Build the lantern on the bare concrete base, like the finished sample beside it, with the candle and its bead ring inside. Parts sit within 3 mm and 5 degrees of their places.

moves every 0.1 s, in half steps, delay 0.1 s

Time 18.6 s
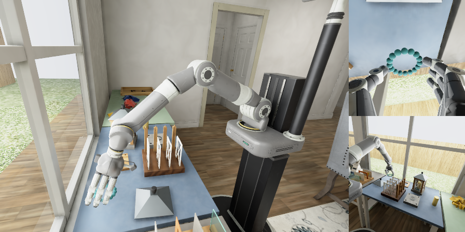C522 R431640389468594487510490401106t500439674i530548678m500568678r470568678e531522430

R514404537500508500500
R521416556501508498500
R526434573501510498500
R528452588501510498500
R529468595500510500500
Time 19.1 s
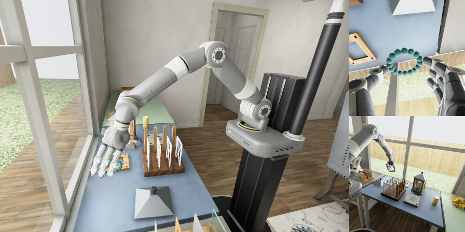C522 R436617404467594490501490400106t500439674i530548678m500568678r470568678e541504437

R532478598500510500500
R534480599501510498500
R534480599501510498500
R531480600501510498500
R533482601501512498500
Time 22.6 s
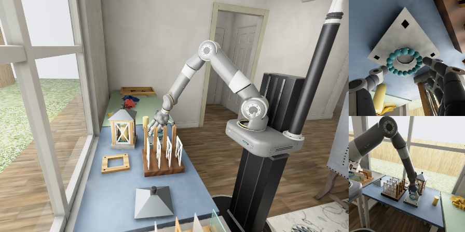C522 R476646534467594510446490416106t500439674i530548678m500568678r470568678e551500499

hold
hold
R502498496
hold
hold
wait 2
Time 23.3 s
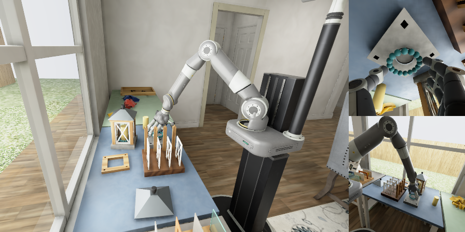C522 R476645534467594510446490416106t500439674i530548678m500568678r470568678e551500499

hold
hold
hold
hold
hold
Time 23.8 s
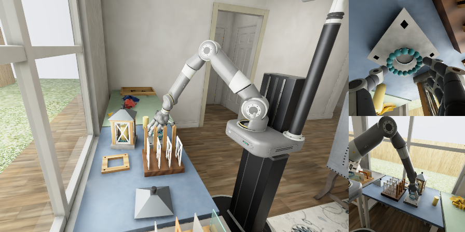C522 R476645534467594510446490416106t500439674i530548678m500568678r470568678e551500499

hold
hold
hold
hold
hold
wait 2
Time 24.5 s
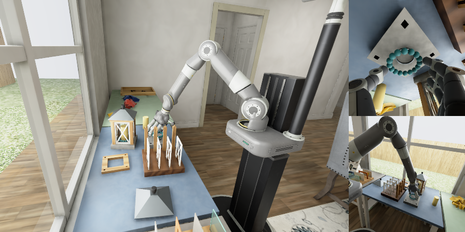C522 R476645534467594510446490416106t500439674i530548678m500568678r470568678e551500500

R503500497
hold
R503504497
R503512493499502502500
R504518491498502504500
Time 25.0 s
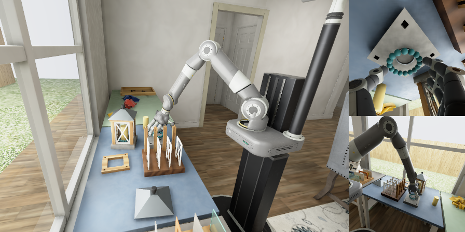C522 R476646534467594510446490416106t500439674i530548678m500568678r470568678e551500499

R504520495
R503518499
R502512501
R502508501
hold
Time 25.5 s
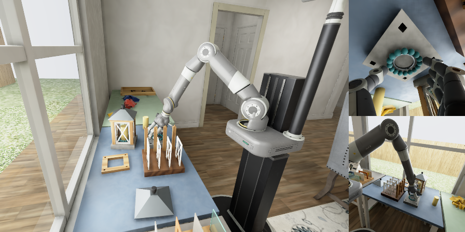C522 R476650533466594509446489417106t500439674i530548678m500568678r470568678e550503502

hold
hold
Ri500501500
R503498497t500501500
R503496497t500499500
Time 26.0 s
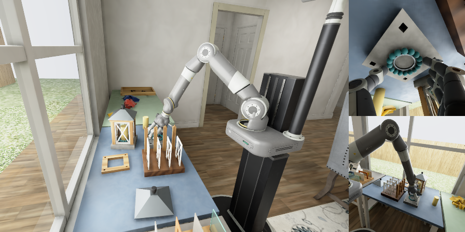C522 R476651533466594509446489417106t500439674i530548678m500568678r470568678e550503503

R503494499t500498500i500501500m500502500r500502500
R503478499t500496500i500502500m500504500r500504500
R500460500t500495500i500503500m500505500r500505500
R492448516503500499500t500492501i500512500m500506500r500506500e500482467
R483448536506502496500i500518500m500502500r500502500e489490462
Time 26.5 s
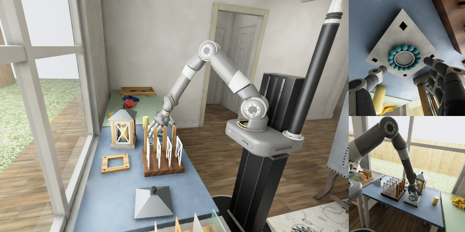C522 R476646533466594509446489417112t500436674i530551678m500572678r470572678e552500500

R469460558508504497500t500495502m500498500r500498500
R462476577510504498500m500495500r500495500
R460484587507504499500m500495500r500495500
R460486592506504501500
R463486595505504503500
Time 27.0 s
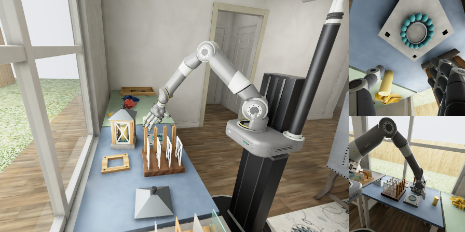C522 R467636550469594516443495418117t500430676i530568679m500570678r470570678e547502497

R463486593505504504500
R461486590505504504500
R461486585504502506500
R463488575502502505500
R468490565502502505500
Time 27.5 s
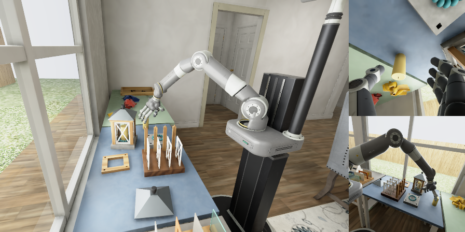C522 R455632576467592520441496420116t500429676i530569679m500569678r470569678e543514507

R474498543
R484502526
R494502513
hold
hold
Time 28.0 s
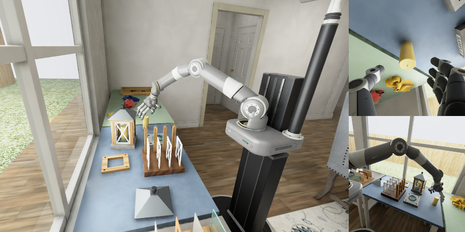C522 R449632589465591521440496420116t500429676i530569679m500569678r470569678e540524513

R503502497
hold
hold
hold
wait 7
R501516498500496500500t500501500i500499500m500498500r500498500
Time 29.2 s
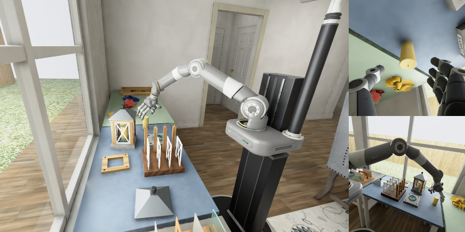C522 R449632589465591521440496420116t500429676i530569679m500569678r470569678e540524513

R501534498500492500500t500510500i500490500m500489500r500489500e491542520
R501544498500492500500t500511500i500489500m500488500r500488500
R501542498500494500500t500510500i500489500m500488500r500488500
R503536499t500507500i500489500m500488500r500488500
R501530498t500505500i500489500m500489500r500489500
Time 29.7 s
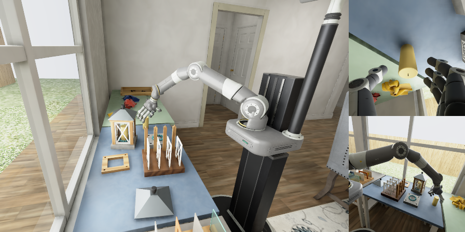C522 R449641589464591519444496417096t500438676i530559678m500558678r470558678e539530515

R502518496t500506500i500496500m500495500r500495500
Rt500508500i500495500m500496500r500496500
Rt500509500
Rt500500499m500497500r500497500
Rt500505499i500494499m500495499r500495499
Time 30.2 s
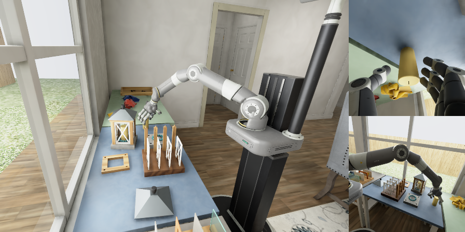C522 R449645589464591519445496417078t500447676i530549679m500548678r470548678e539532516

Rt500511500i500499500m500492500r500499500
Rt500512500
Rt500511500m500495501
Rt500511500i500501500m500494501r500501500
Rt500509500m500494500
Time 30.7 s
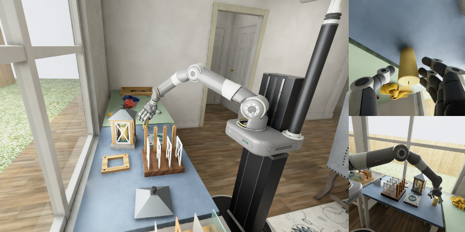C522 R449645589464591519445496417059t500458676i530546678m500540678r470546678e539532516

Rt500507500m500493500
Rm500493500
Rt500503500m500493499
Rt500504500m500493499
Rt500506500m500493499
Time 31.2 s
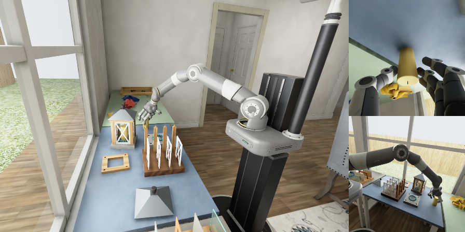C522 R449644589464591519445496417046t500466676i530547678m500535679r470546678e539532516

Rt500507500
Rt500508499
Rt500508498
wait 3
R502502496
hold
hold
R503476495500498500500
R505448489500496500500
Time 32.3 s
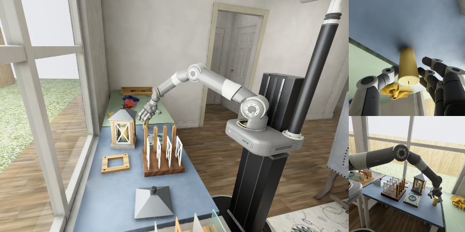C522 R449644589464591519445495417045t500468676i530547678m500536680r470546678e539532516

R516428470499494502500
R532428444500492500500
R544450423500490500500
R551476409500488500500
R553492403498486499500
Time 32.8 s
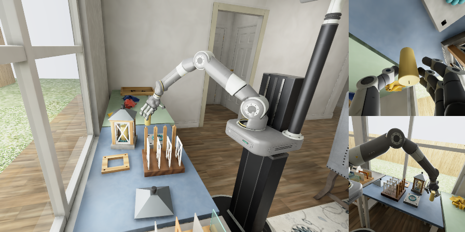C522 R456629575462591516451495413045t500468676i530547678m500537680r470546678e546513511

R553494405498486499500
R554496406498486499500
R553496403498488499500
R550496406498488499500
R547498412498490499500
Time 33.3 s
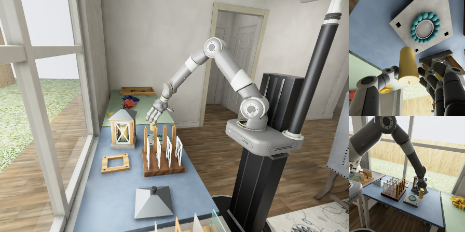C522 R470627549460591511462495408045t500468676i530547678m500537680r470546678e558496503

R542502429500492500500
R531506448
R520508465498498499500
R513508477498498499500
R509508489
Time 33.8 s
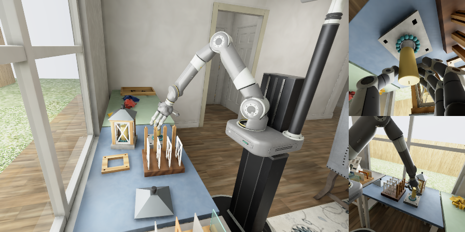C522 R479629534460591509467495406045t500468676i530547678m500537680r470546678e565489499

R508508497
R506506501498500499500
hold
hold
hold
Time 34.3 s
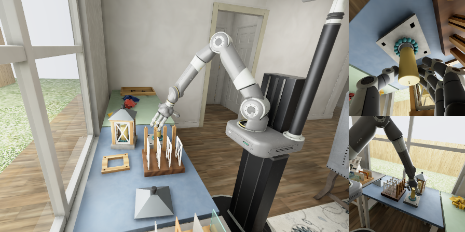C522 R480630532460591508468495406045t500468676i530547678m500537680r470546678e565490500

hold
hold
hold
hold
hold
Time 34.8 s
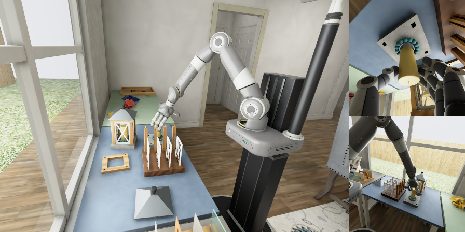C522 R480630533460591508468494406045t500468676i530547678m500537680r470546678e565490500

hold
R503496495
R502496492
hold
hold
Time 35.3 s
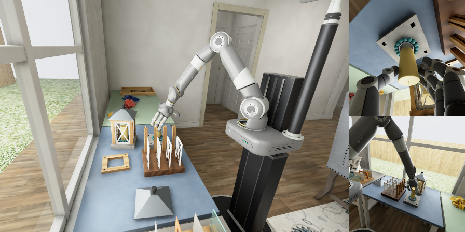C522 R479630532460591508468494406045t500468676i530547678m500537680r470546678e565489498

R503500499
hold
R505506504
R506514507
R505520509
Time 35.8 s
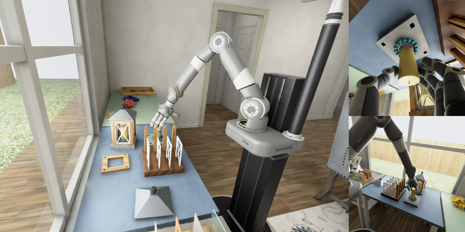C522 R480631532460591508468495405045t500468676i530547678m500537680r470546678e565490499

R506520507
R505516504
R503512503
R504510502
R504508500
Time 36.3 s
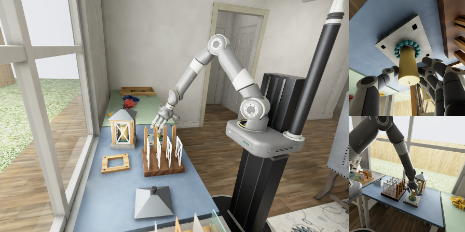C522 R480635533460591508468494406045t500468676i530547678m500537680r470546678e563493504

R503504497
R502502496
R502502496
hold
hold
